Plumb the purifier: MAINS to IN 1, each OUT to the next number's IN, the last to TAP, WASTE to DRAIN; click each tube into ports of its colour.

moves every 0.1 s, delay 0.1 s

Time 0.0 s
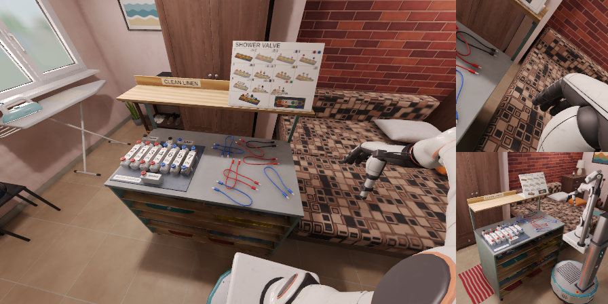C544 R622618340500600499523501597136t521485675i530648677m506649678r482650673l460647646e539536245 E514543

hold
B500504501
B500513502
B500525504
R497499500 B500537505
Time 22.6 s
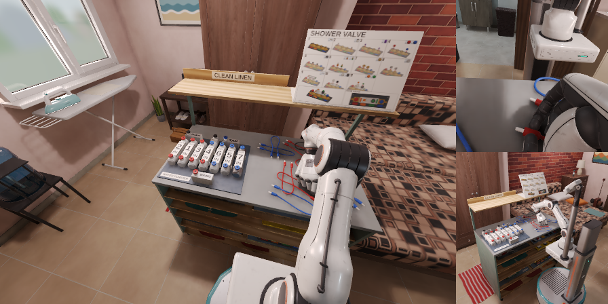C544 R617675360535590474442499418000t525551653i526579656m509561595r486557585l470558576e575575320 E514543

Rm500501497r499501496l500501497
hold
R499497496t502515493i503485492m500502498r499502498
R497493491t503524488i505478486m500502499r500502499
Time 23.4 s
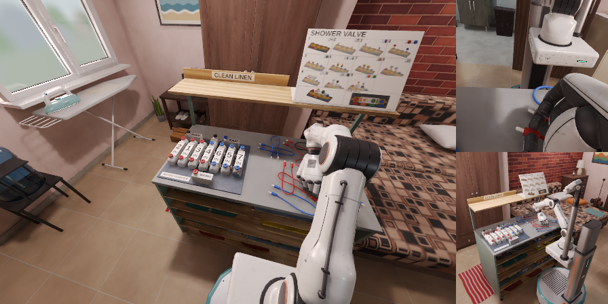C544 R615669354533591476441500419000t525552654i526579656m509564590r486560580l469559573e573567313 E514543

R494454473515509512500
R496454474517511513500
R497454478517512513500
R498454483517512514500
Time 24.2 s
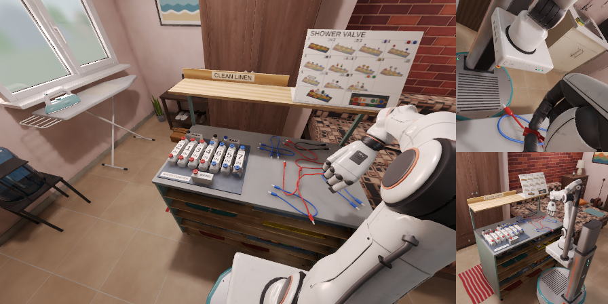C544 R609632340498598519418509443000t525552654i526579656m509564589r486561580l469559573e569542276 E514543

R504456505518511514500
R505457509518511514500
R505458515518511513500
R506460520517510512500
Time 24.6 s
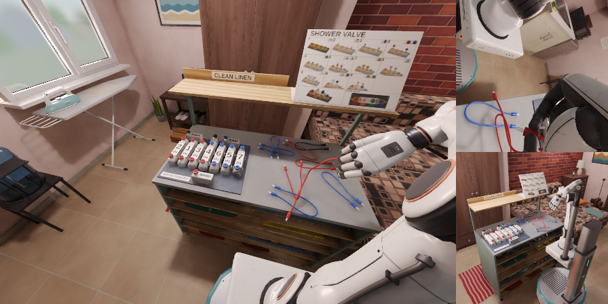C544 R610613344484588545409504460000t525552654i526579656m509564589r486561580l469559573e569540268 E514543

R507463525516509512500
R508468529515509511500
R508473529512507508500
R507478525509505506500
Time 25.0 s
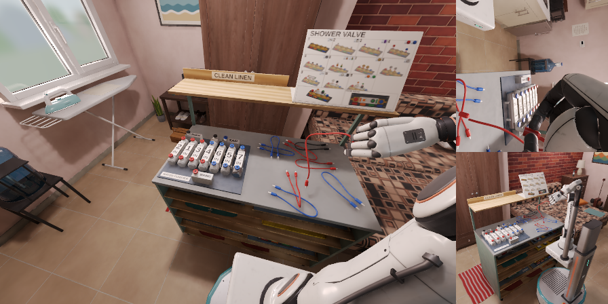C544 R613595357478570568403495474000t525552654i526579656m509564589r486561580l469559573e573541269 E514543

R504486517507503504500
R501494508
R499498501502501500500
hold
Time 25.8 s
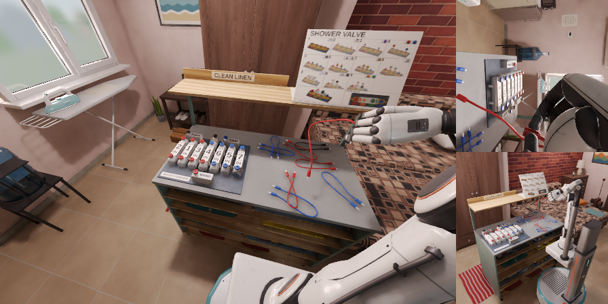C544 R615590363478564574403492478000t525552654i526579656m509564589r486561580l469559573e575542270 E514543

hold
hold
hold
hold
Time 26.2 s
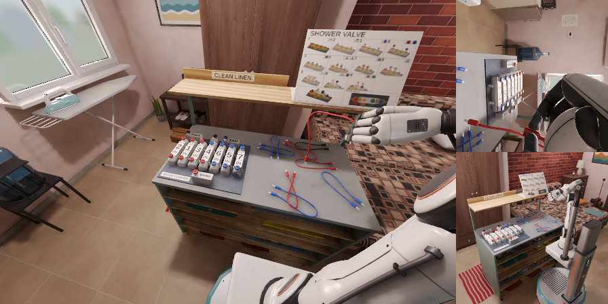C544 R615590363478564574403492478000t525552654i526579656m509564589r486561580l469559573e575542270 E514543

hold
hold
hold
hold
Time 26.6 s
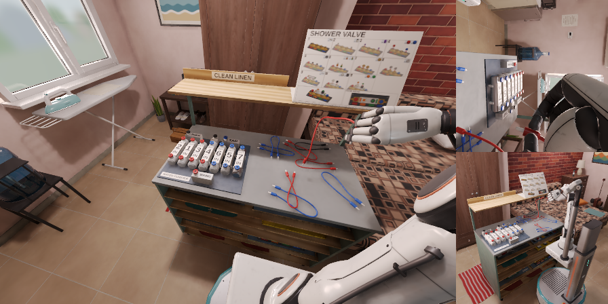C544 R615590363478564574403492478000t525552654i526579656m509564589r486561580l469559573e575542270 E514543

hold
hold
hold
hold
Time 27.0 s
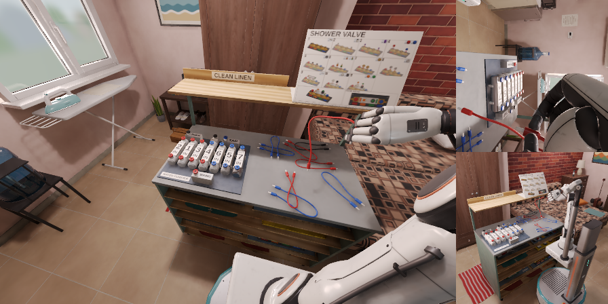C544 R615590363478564574403492478000t525552654i526579656m509564589r486561580l469559573e575542270 E514543

hold
hold
Rt504525486l500501499
hold
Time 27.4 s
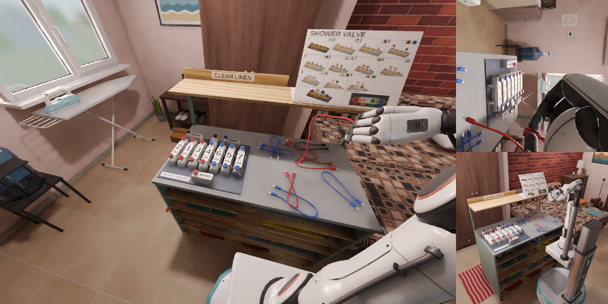C544 R615590363478564574403492478000t525552654i526579656m509564589r486561580l469559573e575542270 E514543

hold
hold
hold
hold
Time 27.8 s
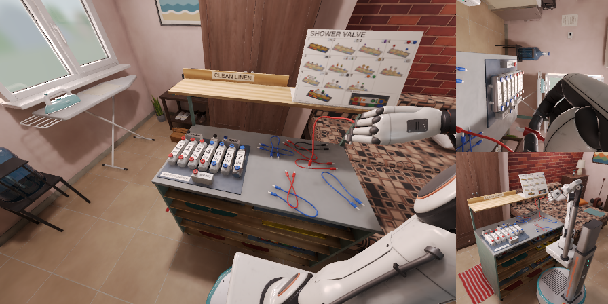C544 R615590363478564574403492478000t525552654i526579656m509564589r486561579l469560572e575542270 E514543

hold
hold
hold
hold
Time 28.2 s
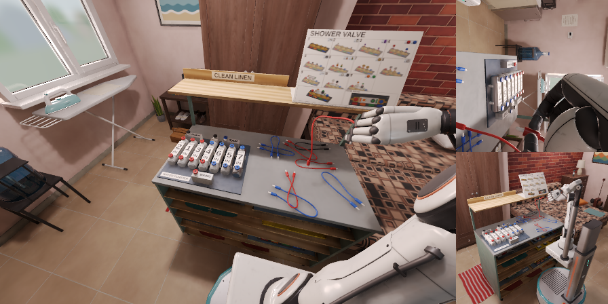C544 R615590363478564574403492478000t525552654i526579656m509564589r486561579l469560572e575542270 E514543

hold
hold
hold
hold
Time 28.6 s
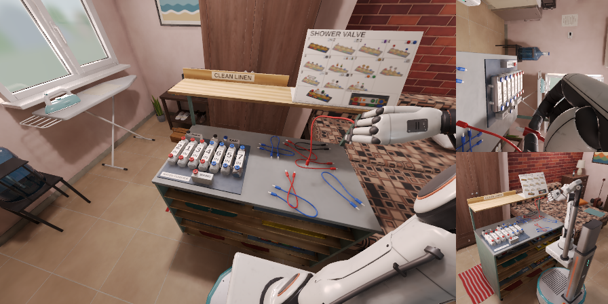C544 R615590363478564574403492478000t525552654i526579656m509564589r486561579l469560572e575542270 E514543

hold
hold
hold
hold
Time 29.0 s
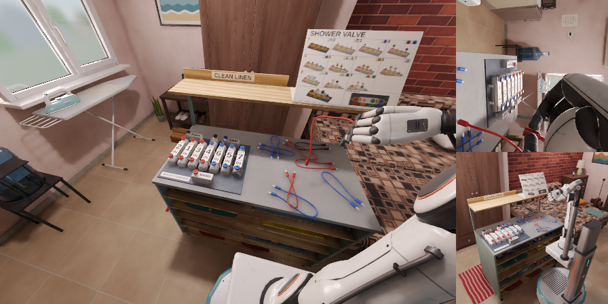C544 R615590363478564574403492478000t525552654i526579656m509564589r486561579l469560572e575542270 E514543

hold
hold
hold
hold
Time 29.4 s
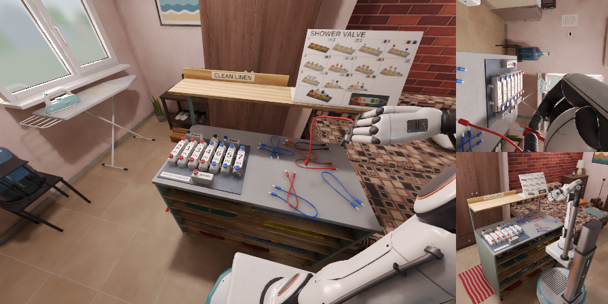C544 R615590363478564574403492478000t525552654i526579656m509564589r486561579l469560572e575542270 E514543

hold
hold
R491499498500499500500
R481499497500498500500
R470499496500497500500
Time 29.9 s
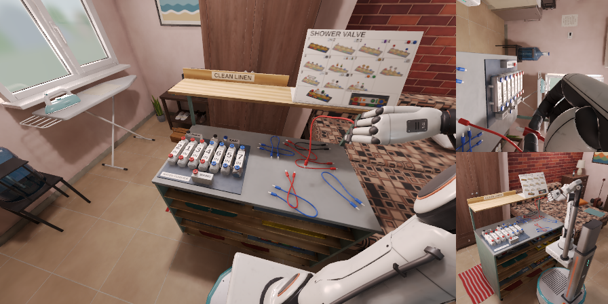C544 R612590363477564574403492477000t525552654i526579656m509564589r486561579l469560572e572541269 E514543

R462499495500496500500
R453500493500493500500
R447500492500491501500
R445500492500490501500
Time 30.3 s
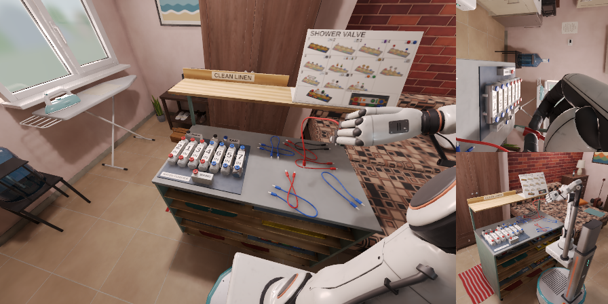C544 R598590361473564572405493471000t525552654i526579656m509564589r486561579l469560572e564538265 E514543

R445499492500489501500
R444499492500488501500
R443500492500487502500
R444500493500487502500
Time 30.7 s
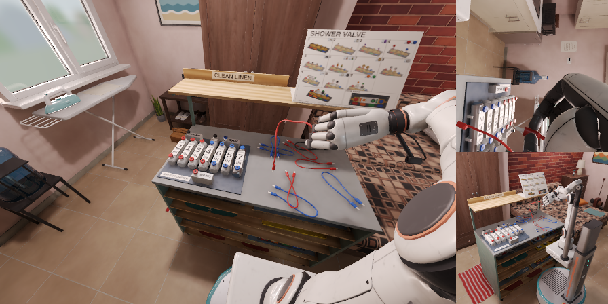C544 R573590358463563568410493457000t525552654i526579656m509564589r486561579l469560572e554536258 E514543

R444500493500487502500
R444500493501486501500
R444500493501486502500
R444501493500486502500
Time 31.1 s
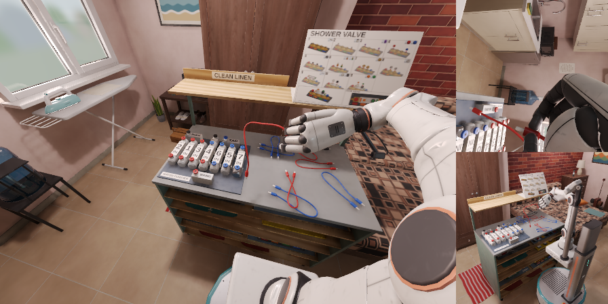C544 R546590354449562560421493440000t525552654i526579656m509564589r486561579l469560572e548535252 E514543

R445501493500486502500
R445501493501486502500
R444501493501486502500
R443502494500486502500
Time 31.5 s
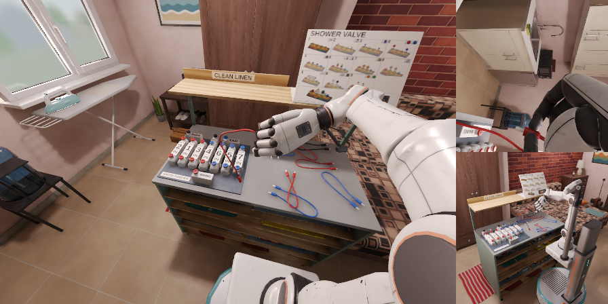C544 R521591351438561549434493425000t525552654i526579656m509564589r486561579l469560572e547535250 E514543

R444503495500486502500
R444503495501487502500
R445503494501488502500
R444504494501489502500
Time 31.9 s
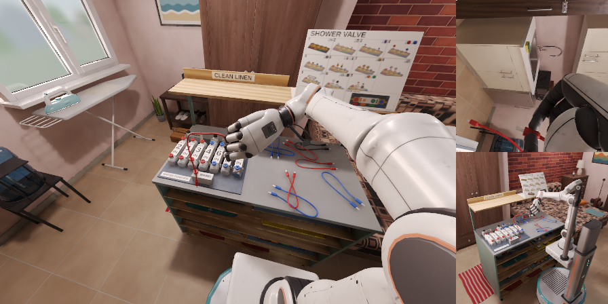C544 R499592348430561538448492415000t525552654i526579656m509564589r486561579l469560572e548535253 E514543

R444505495501489502500
R444508496501490502500
R445511496501491502500
R446516496500492502500
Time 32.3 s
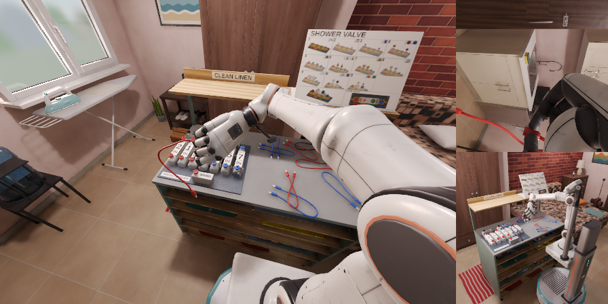C544 R475595346425560526462493408000t525552654i526579656m509564589r486561579l469560572e546536260 E514543

R448520496500494502500
R450528496501497502500
R454533496501499502500
R461539496
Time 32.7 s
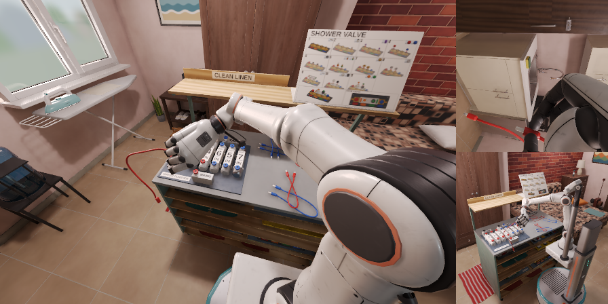C544 R449606343422560519471493405000t525552654i526579656m509564589r486561579l469560572e540538272 E514543

R466544497
R470548499
R473551503
R476549512t505525486i505478487
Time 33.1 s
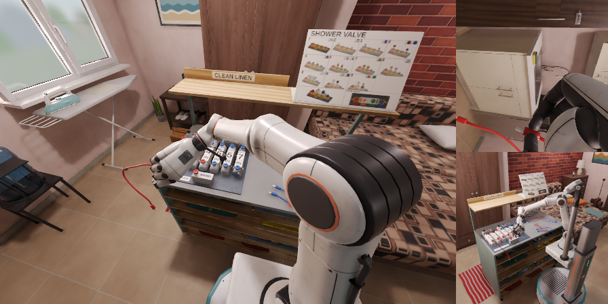C544 R434626343422559519471492405000t525552654i526579656m509564589r486561579l469560572e532542282 E514543

R478544523
R485530537
R492517550
R499503557
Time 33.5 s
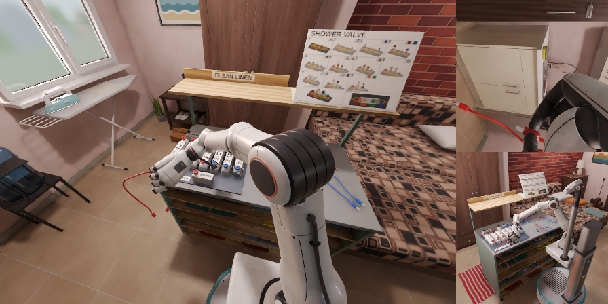C544 R426642355421559519471492405000t525552654i526579656m509564589r486561579l469560572e524553298 E514543

R503494557
R506487557
R508484554
R509482548
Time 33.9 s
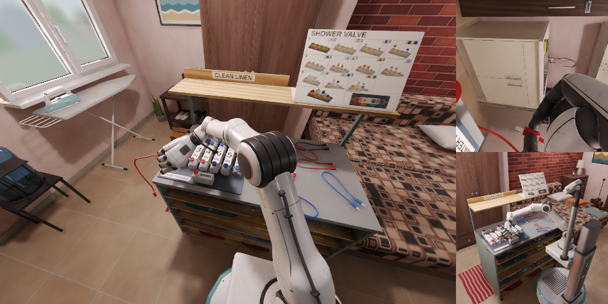C544 R427639379421559518472492404000t525552654i526579656m509564589r486561579l469560572e522566313 E514543

R509483542
R508487534
R507492527
R505496520
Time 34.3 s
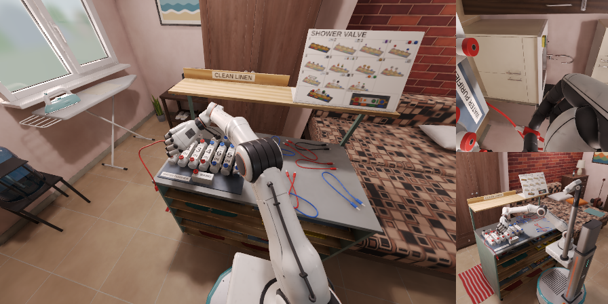C544 R430634396421559518471492405000t525552654i526579656m509564589r486561579l469560572e522578322 E514543

R505499516
R504500509
hold
R500498499
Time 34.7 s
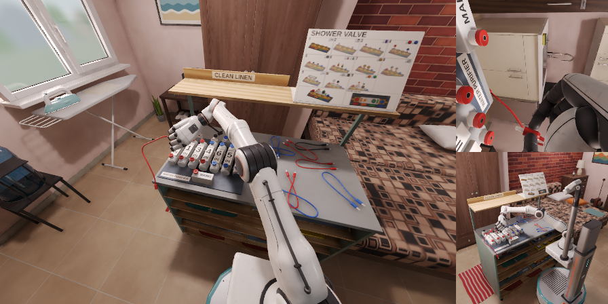C544 R431634402421559519471492405000t525552654i526579656m509564589r486561579l469560572e522583325 E514543

hold
hold
R501502498501500500500
R502507498502500500500
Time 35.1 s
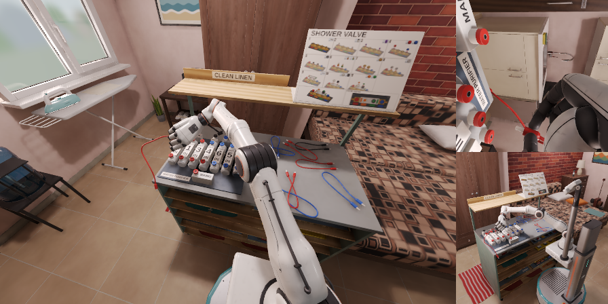C544 R431634402421558520471493405000t525552654i526579656m509564589r486561579l469560572e522583325 E514543

R502511498502500499500
R502511498502500499500
R502511498502500499500
R503511498502501500500
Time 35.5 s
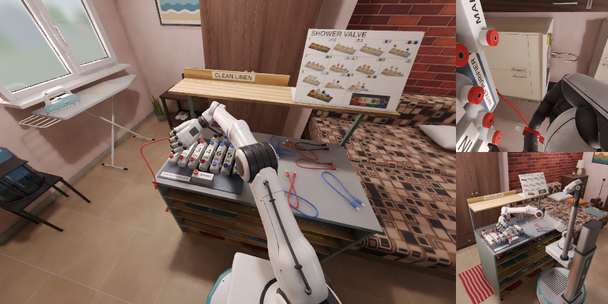C544 R432639402422559521471496404000t525552654i526579656m509564589r486561579l469560572e522581324 E514543

R503511498502500500500
R503511498503500499500
R502511498
R502511497502500499500
